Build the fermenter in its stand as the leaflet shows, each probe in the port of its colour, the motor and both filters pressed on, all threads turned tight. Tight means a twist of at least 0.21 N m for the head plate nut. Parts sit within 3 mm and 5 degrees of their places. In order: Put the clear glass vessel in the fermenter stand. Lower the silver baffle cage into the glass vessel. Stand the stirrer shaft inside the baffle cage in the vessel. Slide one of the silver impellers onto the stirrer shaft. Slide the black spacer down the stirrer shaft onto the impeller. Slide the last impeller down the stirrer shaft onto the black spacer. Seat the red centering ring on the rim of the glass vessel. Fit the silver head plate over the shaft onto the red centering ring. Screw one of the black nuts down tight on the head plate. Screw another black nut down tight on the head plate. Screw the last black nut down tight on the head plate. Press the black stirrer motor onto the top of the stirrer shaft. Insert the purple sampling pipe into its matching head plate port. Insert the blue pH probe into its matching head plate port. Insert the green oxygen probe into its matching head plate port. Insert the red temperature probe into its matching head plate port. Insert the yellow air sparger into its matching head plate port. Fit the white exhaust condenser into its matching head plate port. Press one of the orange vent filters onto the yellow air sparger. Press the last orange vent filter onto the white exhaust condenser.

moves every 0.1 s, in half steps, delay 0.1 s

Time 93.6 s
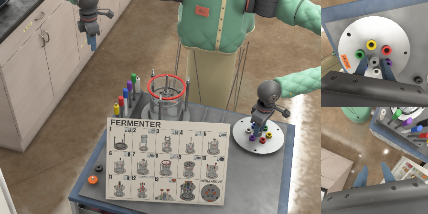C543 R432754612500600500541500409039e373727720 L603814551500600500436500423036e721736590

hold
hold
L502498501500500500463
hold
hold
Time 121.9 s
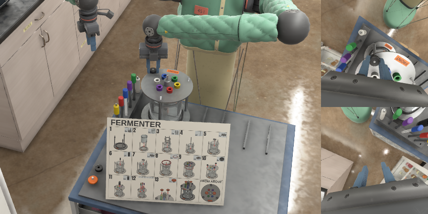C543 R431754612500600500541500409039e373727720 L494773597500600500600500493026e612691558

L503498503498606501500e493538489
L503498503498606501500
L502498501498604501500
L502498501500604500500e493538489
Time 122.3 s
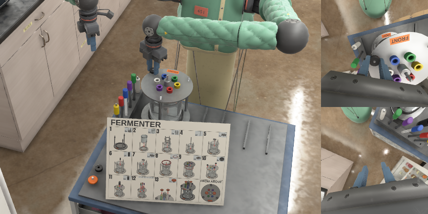C543 R431754612500600500541500409039e373727719 L494773597500600500564500423026e613699556

L504498501500604500500
L504498501498606501500e494530493
L504498501498606501500
L504498501500604500500
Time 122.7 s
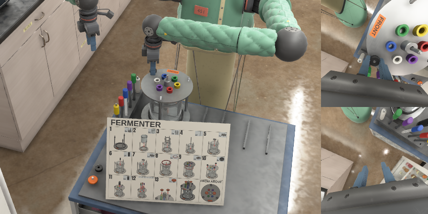C543 R431754612500600500541500409039e373727719 L494773597500600500490500401026e613705554

L504498501500606500500e492532494
L504498501499606502500
L504498499498604501500e491526496
L504498499500606500500
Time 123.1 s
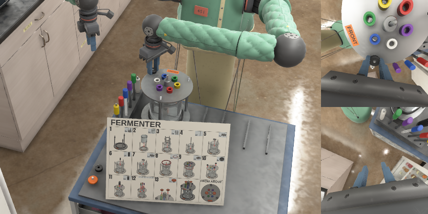C543 R431754612500600500541500409039e373727719 L494773597500600500422500438026e613711553

L502498499501606502500e495530495
L502500499498604501500
L502500499498606501500
L502500499501606502500e495524497
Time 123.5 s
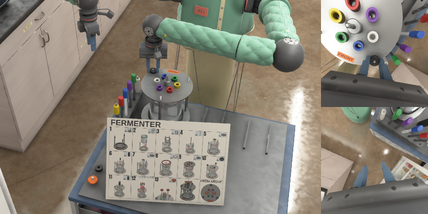C543 R432754612500600500541500409039e373727719 L494773597500600500403500523026e612717552

L502500499501604502500
L502500499499606502500
L502500499499606502500e495526497
L502500499500604500500
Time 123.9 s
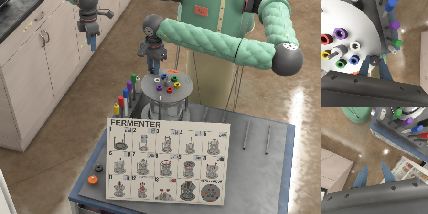C543 R432754612500600500541500409039e373727719 L495773597500600500449500586026e612721552

L502500499500596500511
L500498500501560502500
hold
L502498501
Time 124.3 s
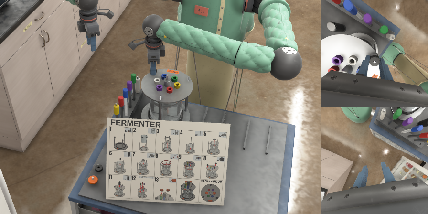C543 R432754612500600500541500409039e373727719 L494773597500600500502500600036e612723551

L503496503500492500500
L503496505500456500500e494490502
L503496503498418501500
L502496501498400501500
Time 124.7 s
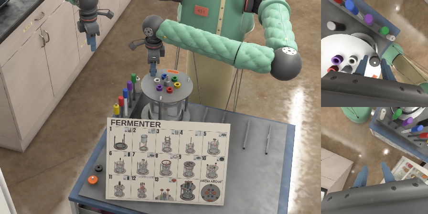C543 R431754612500600500541500409039e373727720 L494773597500600500489500599037e612722551

L502498501500398500500e496490501
L502498501501398502500
L502496501501398502500
L504498501502398499500e496490501
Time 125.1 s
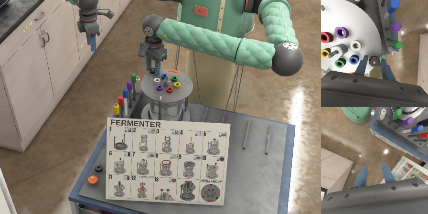C543 R431754612500600500541500409039e373727719 L494773597500600500423500563037e612718552

L504498501502396499500
L503496503500398500500e493482504
L503496503500398500500
L502496501500396500500
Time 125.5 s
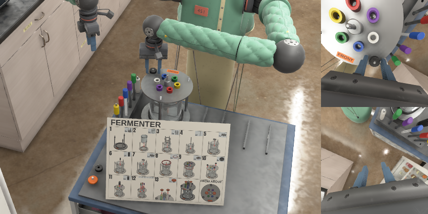C543 R432754612500600500541500409039e373727720 L494773597500600500402500481037e613713553

L502498501500398500500e491482504
L502496501500398500500
L502496501500396500500
L502498501500396500500e493482504
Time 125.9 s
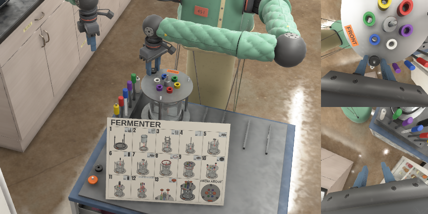C543 R431754612500600500541500409039e373727719 L494773597500600500444500417037e613708553

L502496501500396500500
L503496503500396500500
L503498503500398500500e493482504
L502496501501396502500
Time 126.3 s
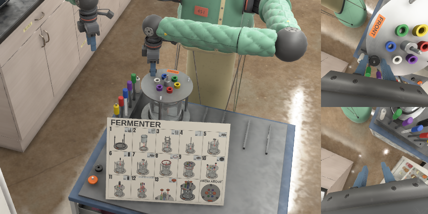C543 R431754612500600500541500409039e373727719 L494773597500600500509500400037e612704554

L502496501501398502500e493478506
L504498501500398500500
L503496503500396500500e490474509
L503498503500396500500
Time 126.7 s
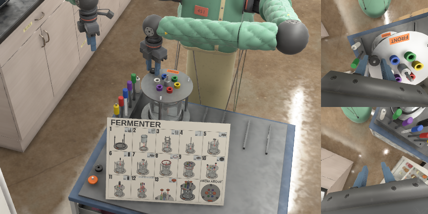C543 R432754612500600500541500409039e373727720 L494773597500600500577500436037e612697556

L501496502501398502500e490474509
L502498501501396502500
L504496501500398500500e488472511
L504498501500398500500
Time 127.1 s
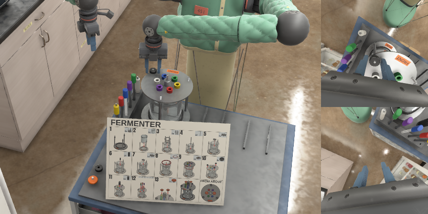C543 R431754612500600500541500409039e373727719 L494773597500600500600500510037e612690559

L502496501500402500500e487472512
L503496503500442500500
L502496501501480502500
L502498501
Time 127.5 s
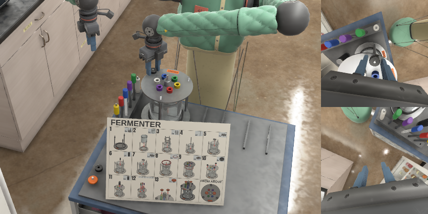C543 R431754612500600500541500409039e373727719 L494773597500600500574500567037e611683562

L502498501500500500463
hold
hold
hold
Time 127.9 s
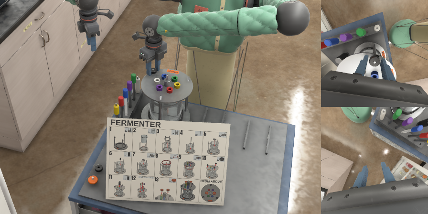C543 R432754612500600500541500409039e373727719 L494773597500600500573500569026e611683562

hold
hold
L502496501500544500500
L502496501500588500500e498542484
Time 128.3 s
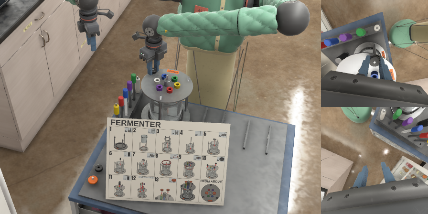C543 R432754612500600500541500409039e373727720 L494773597500600500575500566026e611683561

L502496501500604500500
L502496501500606500500e496544485
L502498501500604500500
L502498501500604500500e494544485
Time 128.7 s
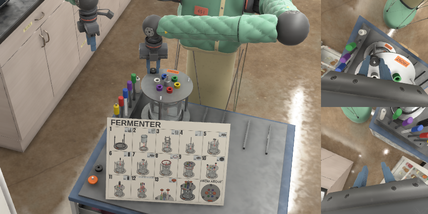C543 R431754612500600500541500409039e373727719 L494773597500600500599500484026e612693558

L502498501500602500500
L502498501500602500500e493538489
L502498501500604500500
L502498501498604501500
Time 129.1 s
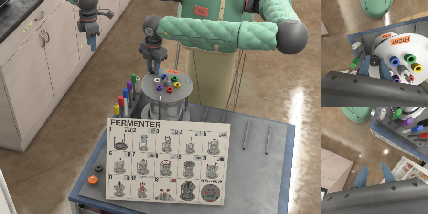C543 R432754612500600500541500409039e373727719 L494774597500600500566500425026e612698556

L502498501500602500500e494534491
L502498501500602500500
L502498501498602501500e494530493
L502498501500602500500
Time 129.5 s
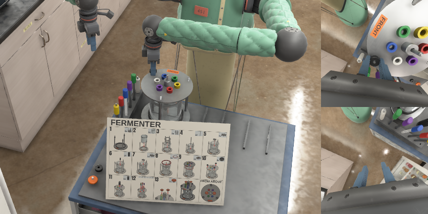C543 R432754612500600500541500409039e373727719 L494774597500600500484500401026e613706554

L502498501500604500500e494530493
L502498501499604502500
L502498501498602501500
L502498501500602500500e491526496
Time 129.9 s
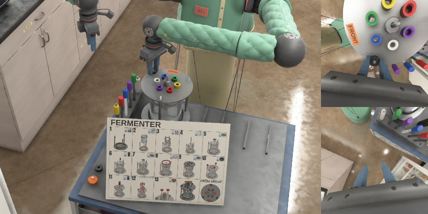C543 R431754612500600500541500409039e373727719 L494774597500600500425500433026e613710553

L502498501501604502500
L502498501499602502500
L502498499500604500500e495528495
L502498499500602500500
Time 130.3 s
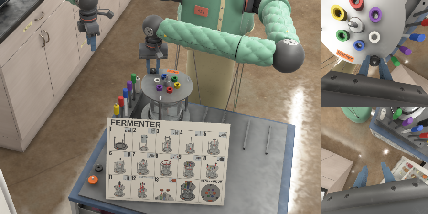C543 R431754612500600500541500409039e373727719 L494774597500600500401500516026e612716552

L502498501499602502500e497524497
L502498499501602502500
L502498501500602500500e493522498
L502498501499604502500
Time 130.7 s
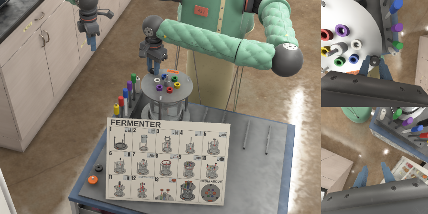C543 R431754612500600500541500409039e373727719 L494774597500600500441500581026e612720552

L502498501501604502500
L502498501500596500511e493520498
L502496501500558500500
L502496501501522502500
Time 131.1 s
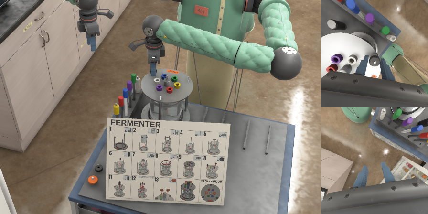C543 R431754612500600500541500409039e373727720 L494774597500600500499500600037e612723551

L502498501501504502500
L502496501500492500500
L503496503500456500500
L503498503500418500500e496492501
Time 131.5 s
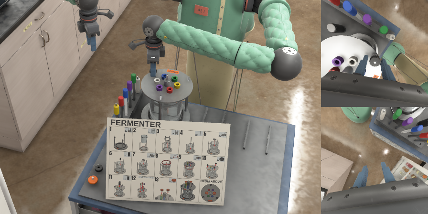C543 R432754612500600500541500409039e373726720 L494774597500600500496500600037e612723551

L502498501500400500500
L502496501500398500500e496490501
L502496501500398500500
L502496501500398500500e493484504
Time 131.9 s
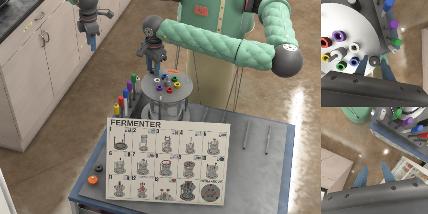C543 R431754612500600500541500409039e373727720 L494774597500600500430500571037e612720552

L503498503500396500500
L503496503500398500500
L502496501500396500500e494486502
L502498501500398500500
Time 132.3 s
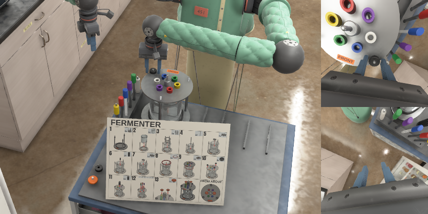C543 R431754612500600500541500409039e373728719 L494774597500600500400500501037e612716552

L502498501500396500500
L502498501500396500500e495484503
L502496501500396500500
L503496503500396500500
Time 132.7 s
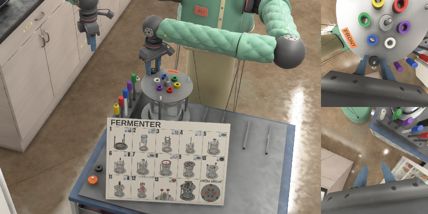C543 R432754612500600500541500409039e373727719 L494774597500600500429500429037e612711553

L505498503500398500500e495482503
L502496501500398500500
L502496501501398502500
L502498501500400500500e493484504
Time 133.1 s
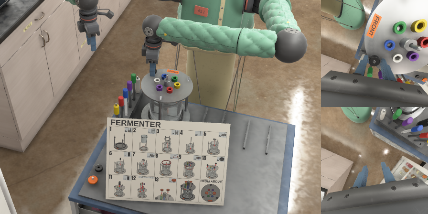C543 R432754612500600500541500409039e373727719 L494774597500600500499500400037e613706554

L502496501500396500500
L502496501500398500500e491476506
L505498503500396500500
L503496503501396502500e492474508
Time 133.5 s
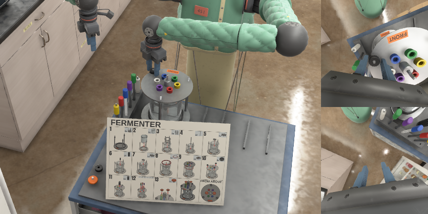C543 R431754612500600500541500409039e373727720 L494774597500600500570500429037e612700555

L503498503501398502500
L502496501500396500500
L502496501500396500500e486476510
L502498501500396500500
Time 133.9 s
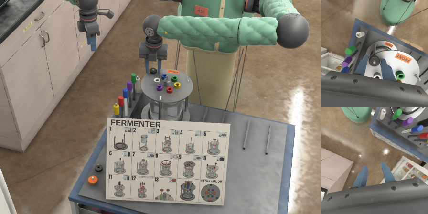C543 R432754612500600500541500409039e373727720 L494774597500600500600500500037e612693558

L502496501500398500500e487472512
L502496501501404502500
L502496501501442502500e489484507
L504498501500478500500
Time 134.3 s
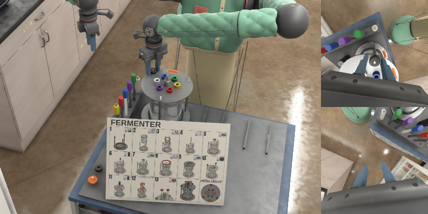C543 R431754612500600500541500409039e373727719 L494774597500600500575500566037e611685561

hold
L502498501500500500463
hold
hold
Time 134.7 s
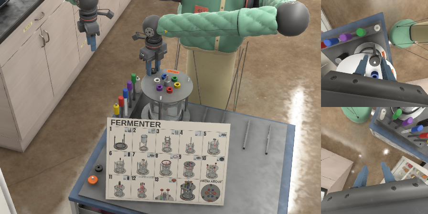C543 R432754612500600500541500409039e373727719 L494774597500600500573500569033e611684561

hold
hold
hold
L502496501500544500500
L502496501500588500500
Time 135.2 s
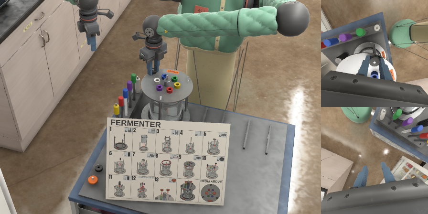C543 R432754612500600500541500409039e373727719 L494774597500600500575500566027e611684561

L502496501500604500500e498544484
L502496501501602502500
L502496501500604500500
L502496501500602500500e495542487
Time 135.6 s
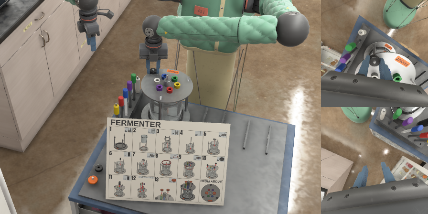C543 R431754612500600500541500409039e373727719 L494774597500600500599500484027e612694557

L502498501500602500500
L502498501500604500500e495538489
L502498501500604500500
L502498501500604500500e493538489
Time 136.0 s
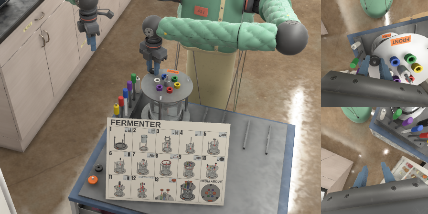C543 R431754612500600500541500409039e373727719 L494774597500600500566500425027e612699556

L502498501500602500500
L502498501500606500500e494536491
L502498501500604500500
L504498501500602500500e494532493
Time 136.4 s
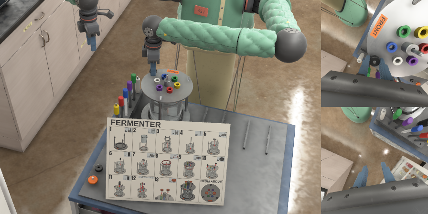C543 R432754612500600500541500409039e373727719 L494774597500600500494500400027e612706554

L504498501500604500500
L504498501500604500500e495528495
L504498501500604500500
L502498501500602500500e493526496
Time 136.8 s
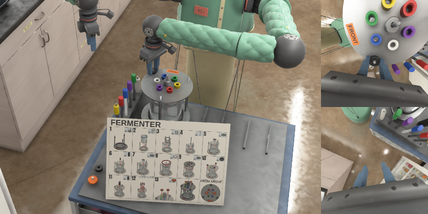C543 R431754612500600500541500409039e373727719 L494774597500600500425500433027e613711553

L502498501500604500500
L502498499500604500500e493528496
L502498499500602500500
L502498499498604501500e491520498
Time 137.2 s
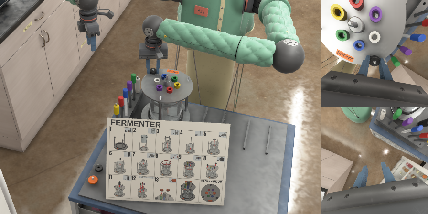C543 R432754612500600500541500409039e373727719 L494774597500600500401500516027e612717552

L502498499498602501500
L502498499500602500500
L502498499500604500500e493522498
L502498499499604502500
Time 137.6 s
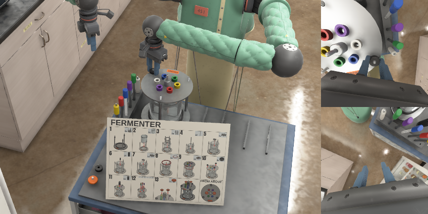C543 R432754612500600500541500409039e373727719 L494774597500600500434500575027e612720552

L502498499499602502500
L502498501500596500510e493520498
L502496501500562500500
hold
